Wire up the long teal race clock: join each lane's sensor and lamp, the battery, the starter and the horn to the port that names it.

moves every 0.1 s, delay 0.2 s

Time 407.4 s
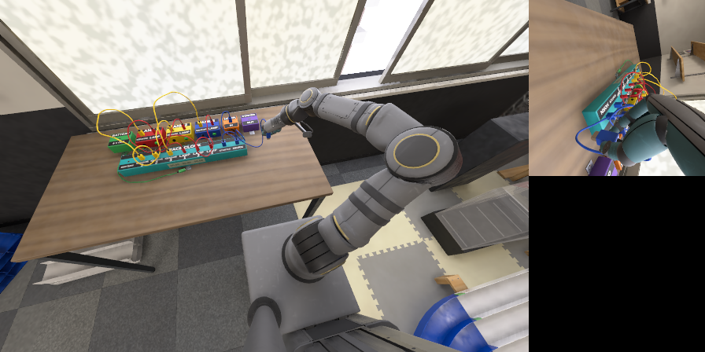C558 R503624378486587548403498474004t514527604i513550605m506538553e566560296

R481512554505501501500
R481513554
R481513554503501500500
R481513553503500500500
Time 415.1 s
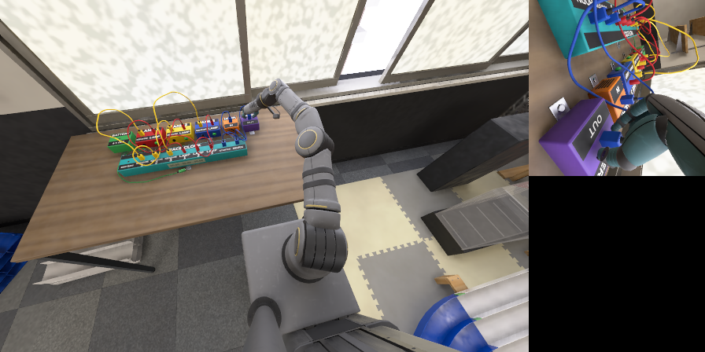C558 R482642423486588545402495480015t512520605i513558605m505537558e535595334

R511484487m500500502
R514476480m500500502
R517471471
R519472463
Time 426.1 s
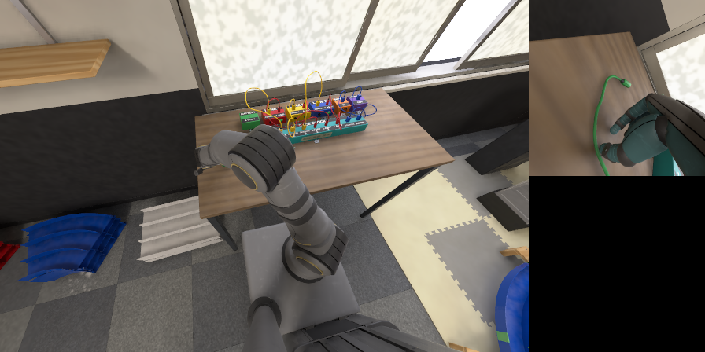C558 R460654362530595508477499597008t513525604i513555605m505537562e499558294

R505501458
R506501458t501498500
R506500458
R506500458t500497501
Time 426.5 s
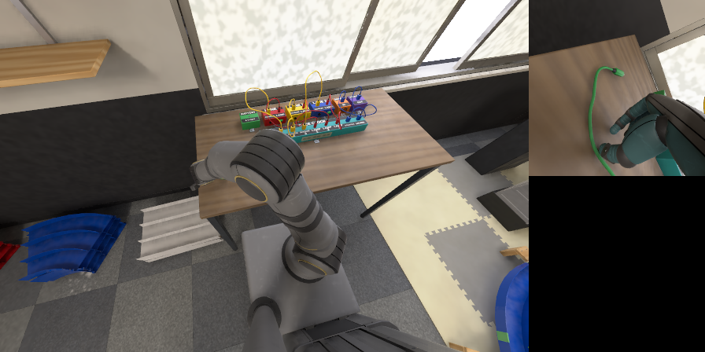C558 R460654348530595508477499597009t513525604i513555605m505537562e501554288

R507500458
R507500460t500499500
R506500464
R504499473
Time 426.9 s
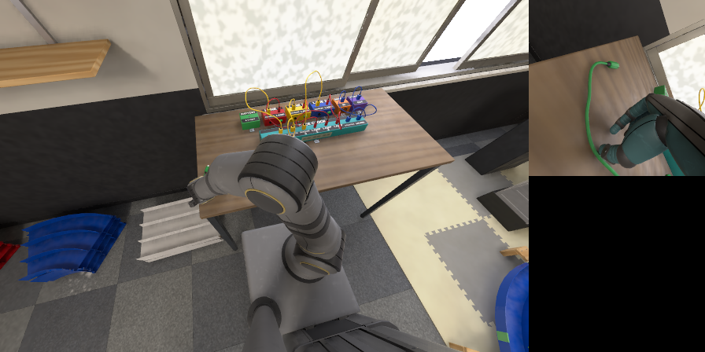C558 R462654333530595508476499597010t513523604i513555605m505537562e504551282

R503496486t500500501
R502491498
R502485506
R502480509
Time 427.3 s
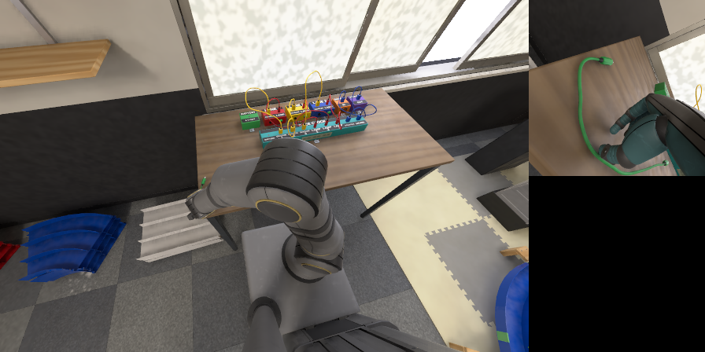C558 R463653325530595508477500597010t513523605i513555605m505537562e507549279

R503477511t500500499
R503474513
R504472514
R504471515
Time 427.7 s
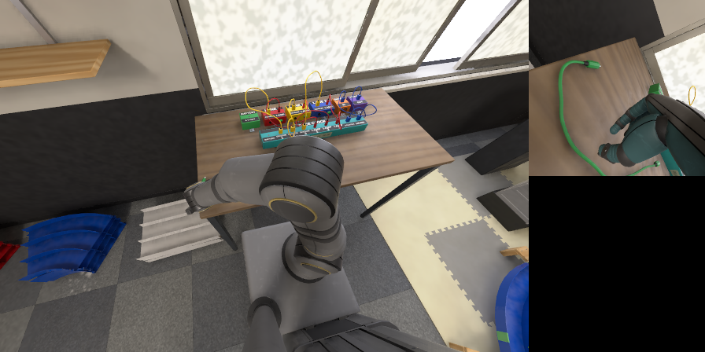C558 R464647327530595507477500597010t513524605i513555605m505537562e511548278

R504474514
R503479511
R502487507
hold
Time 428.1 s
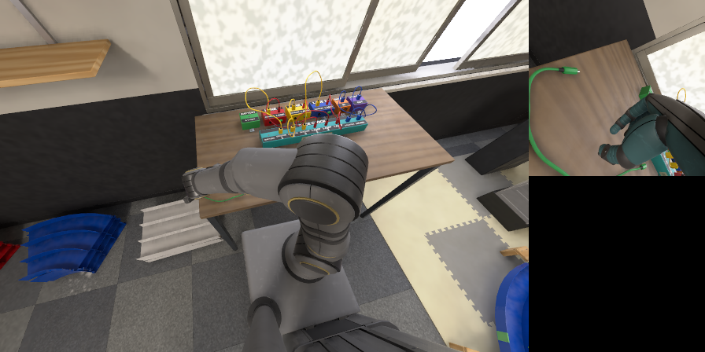C558 R465637332530595507477500597010t513524604i513555605m505537562e517546277

hold
hold
R500500502499493501500t500498500i500502500
R499500503499485503500t500496500i500504500
R499500506498476505500
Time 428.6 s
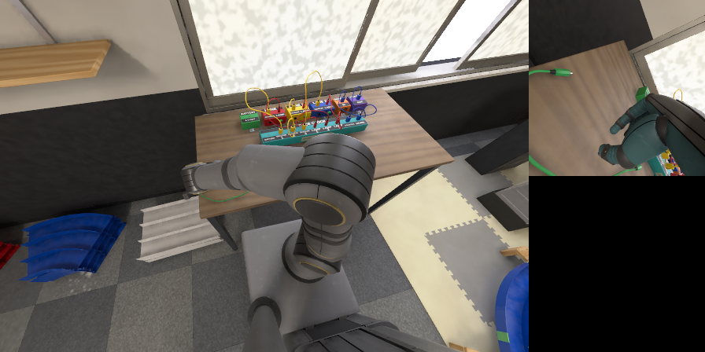C558 R465635333530595507477500597010t513524604i513555605m505537562e518545277

R499501507497469506500
R499501508496466506500
R499502508495465506500
R500501507496470505500
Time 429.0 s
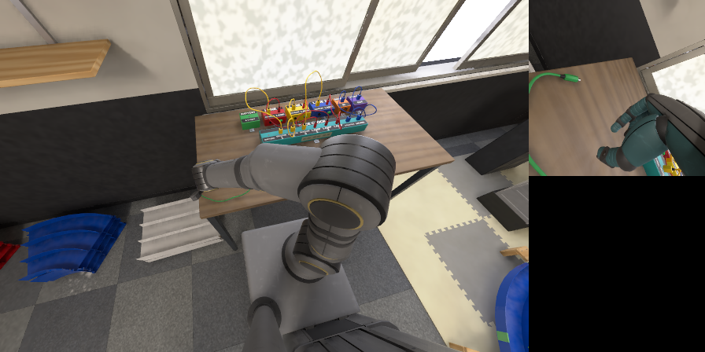C558 R464635335524596512455500589015t513520604i513559605m505537562e524544275

R501500506496475504500
R502500505497480503500
R503500504497481503500
R505500503497482503500
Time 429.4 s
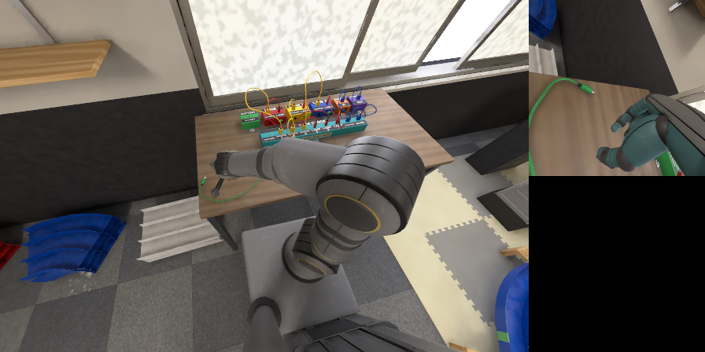C558 R464636337514598514426501567016t513520604i513559605m505537562e528544274

R508500502497481502500
R509501500497481502500
R511501498496479502500
R515501494495474502500
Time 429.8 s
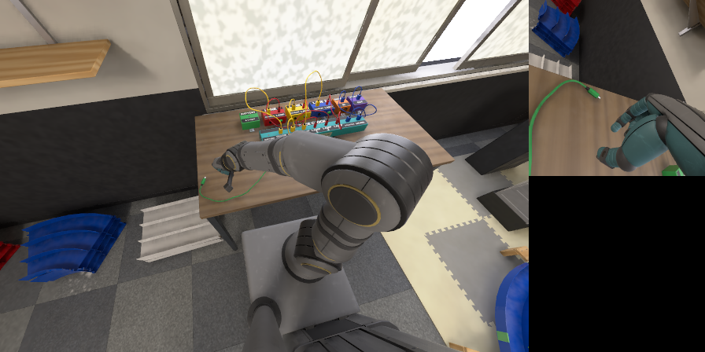C558 R465636338508599512413501550016t513520604i513559605m505537562e530544276

R519500490494468503500e504501506
R522500487493465502500e496501505
R522501486492464502500
R521501488492464500500
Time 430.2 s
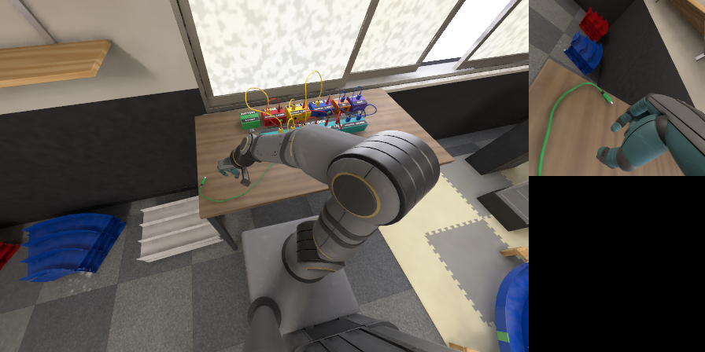C558 R470637336503600509403501523016t513520604i513559605m505537562e532544277

R519502490492463499500
R516502493492463498500
R515503494491464496500e443516515
R514503495491464495500e450519518
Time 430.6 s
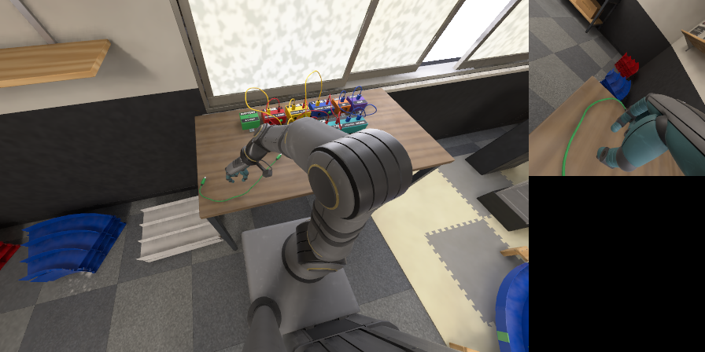C558 R476637331500600501402500481016t513520604i513559605m505537562e523545279

R513503496492464495500e459520519
R513503497492465494500
R512503498493465493500
R512503500493465492500
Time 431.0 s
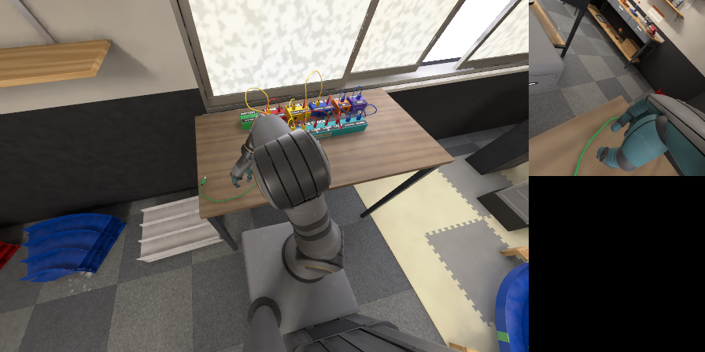C558 R481638329506600493418501442016t513520604i513559605m505537562e507550284

R512503502494465492500
R512503503495465491500e478518509
R511503504496465490500
R511503505497466489500
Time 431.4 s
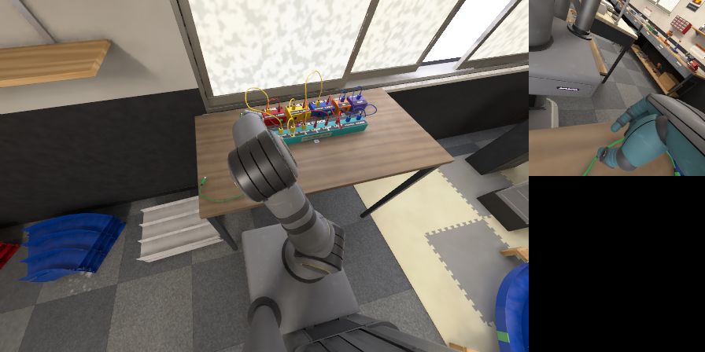C558 R486639328518598490449500414016t513520604i513559605m505537562e498556290

R511503507498466488500e491508505
R512504508499466487500e494506503
R513504510500467487500e493506500
R514505513502467486500e491507496
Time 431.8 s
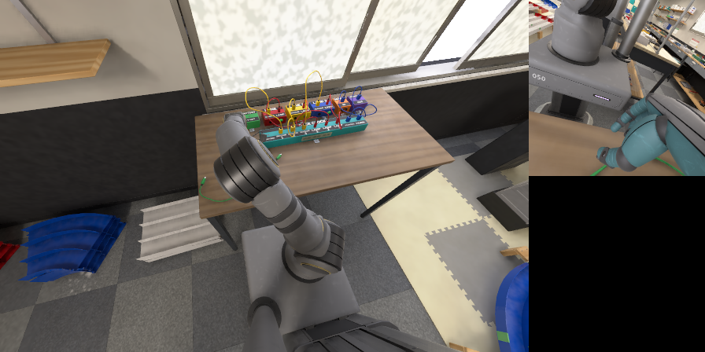C558 R490640330533594496487500401016t513520604i513559605m505537562e492561291

R514504516504468485500e493504496
R515505520506468484500
R516506523507469483500
R517507528509471482500
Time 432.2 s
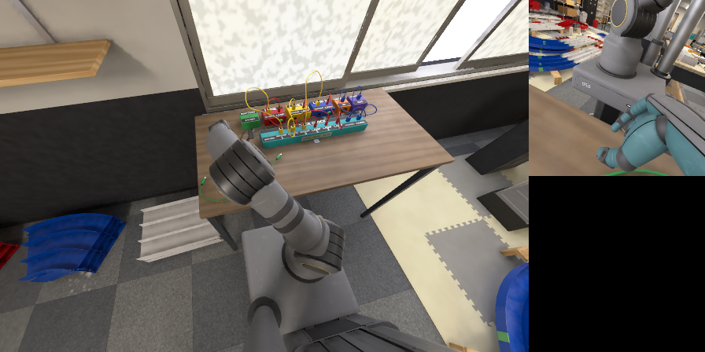C558 R495641335546588513526500403016t513520604i513559605m505537562e490563291

R518508534512473482500
R519508539515475482500
R520508541516477483500e480520494
R518507538515482485500
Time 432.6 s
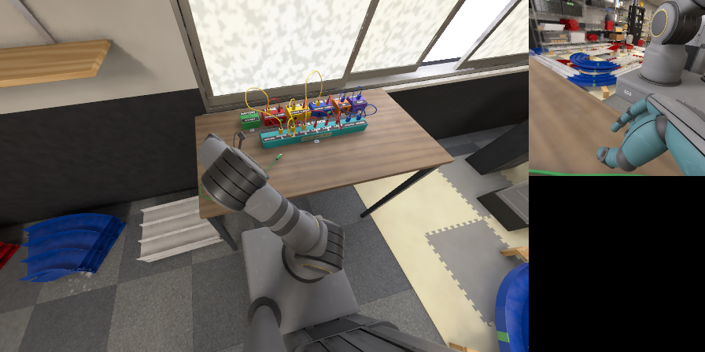C558 R501643344554575538558500418016t513520604i513559605m505537562e486566289

R514505531512486488500
R508503519
R505501508504496497500
R502500502
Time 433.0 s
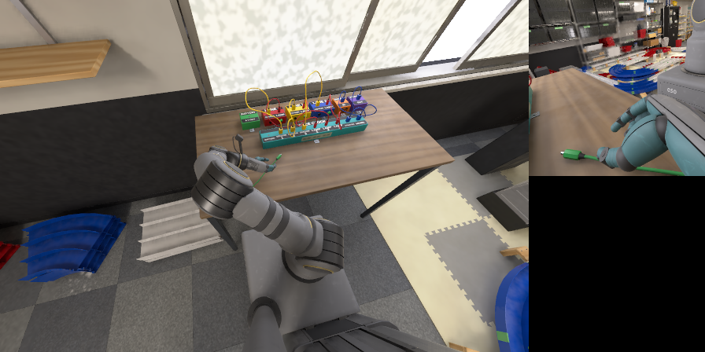C558 R506645358555557562575499434016t513520604i513559605m505537562e480573288

hold
hold
R505504506500499500500t500503500i500497500
R510509512500498500500t500502500
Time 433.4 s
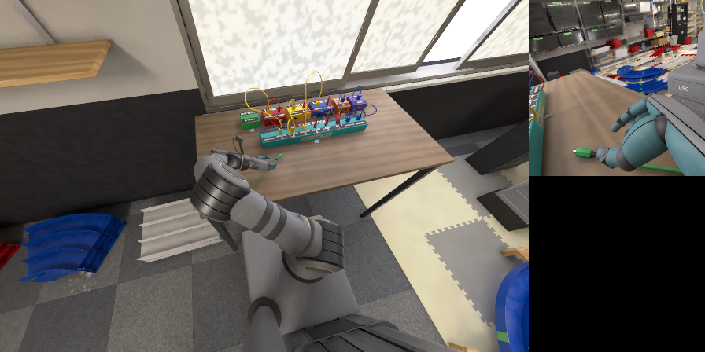C558 R507646360554553565577500436016t513520604i513559605m505537562e479574288

R514514518500496500500t500507499i500493499m500500499
R515516520500496501500t500502500i500498500m500500501
R514517519500496501500t500503499i500496499m500500499
R512516517500497501500t500499501i500501501m500500501
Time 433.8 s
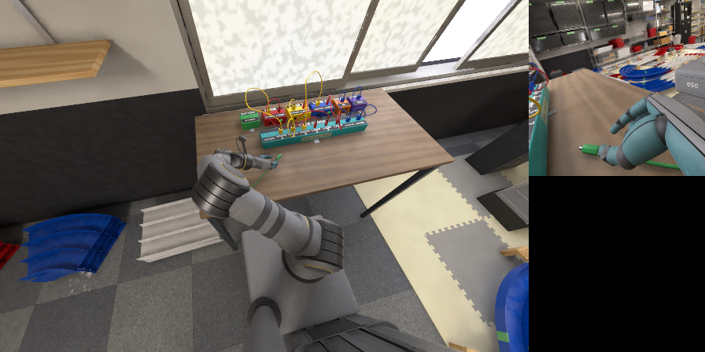C558 R510649364552553567579500439009t513524604i513554605m505537562e479576290

R509513512t500501500i500497499m500500499
R506510508t500507499i501492498m500500498
R504506504t500499500i500501500m500500501
Rm500500501
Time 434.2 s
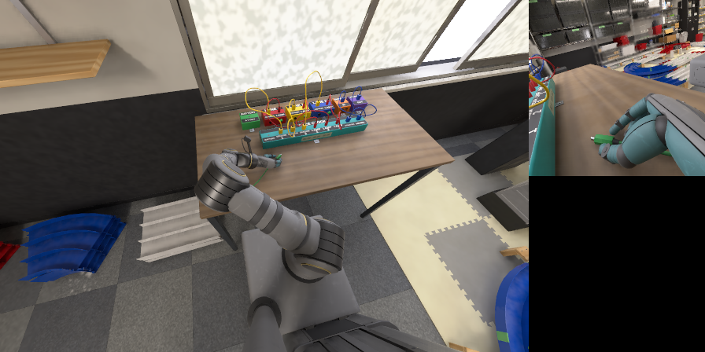C558 R514654369550553568581500441007t513525604i513552605m505537562e478579294

Rt499496501i499505501
Rt498500501i499501501
Rt499503501i500498501
Rt499504500
Rt499506500i500496500
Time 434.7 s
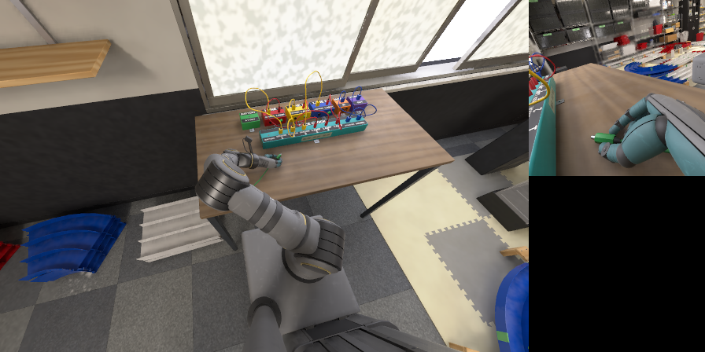C558 R514655370550553569581500441007t514525604i513552605m505536562e478580295

Rt498506500i500494500
Rt499504499i500496499
Rt499509496i501491496m500500498
Rt500515494i502486494m500500497
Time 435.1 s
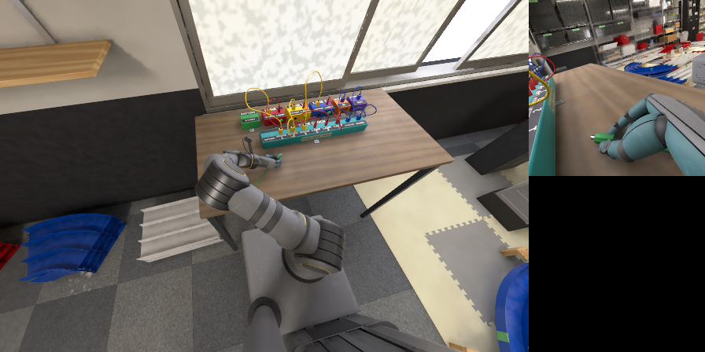C558 R514655370550553569581500441003t514528605i513550606m505536562e478580295

R500500501i502486494
R500489501i502486495m500500497
R500477501e505487492
R501467500t501512496i502488496m500500497e507481489
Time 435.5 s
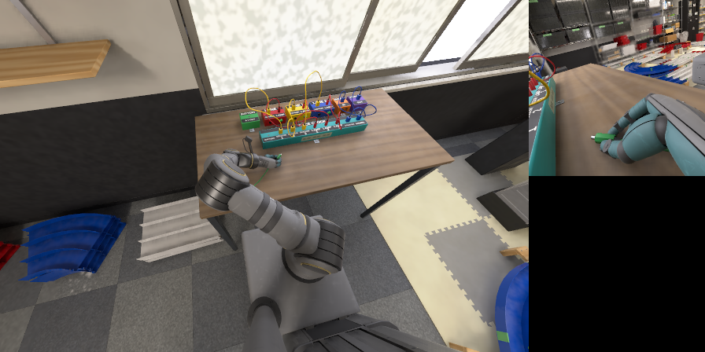C558 R514655370550553569581500441002t514529604i513549605m505537560e478580295

R501466500t500508498i501492497
R501475500t500506498i501493498m500500497
hold
Rm500501498
